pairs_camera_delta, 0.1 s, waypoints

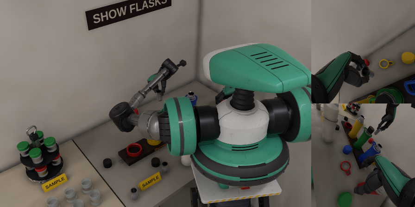R 369 11 1538, 2 80 60, -98 -10 17, 78, tips 15 0 124, 24 93 125, 7 93 125, -10 40 66, -21 39 60. L 17 -64 1560, 3 80 60, 63 45 -63, 27, tips 15 -25 125, 24 -68 125, 7 -65 125, -10 -43 56, -22 -42 51. Base. Camera 1116, -3 -80 -60

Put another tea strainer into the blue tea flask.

R: position x=+73 y=+31 z=+41 rotation rx=-0.6 ry=-0.6 rz=+0.5 grip=+1 thumb thumb_x=+0 thumb_y=+0 thumb_z=+0 index index_x=+0 index_y=+0 index_z=+0 middle middle_x=+0 middle_y=+0 middle_z=+0 ring ring_x=+0 ring_y=+0 ring_z=-2 little little_x=+0 little_y=+0 little_z=+0 | L: position x=+95 y=-37 z=-20 rotation rx=+0.7 ry=+14.0 rz=+10.4 grip=-15 thumb thumb_x=+1 thumb_y=-10 thumb_z=-2 index index_x=-1 index_y=+4 index_z=-1 middle middle_x=+0 middle_y=+4 middle_z=-2 ring ring_x=+0 ring_y=+0 ring_z=+0 little little_x=+1 little_y=+1 little_z=+1 | base forward=+0 left=+0 turn_left=+0.0
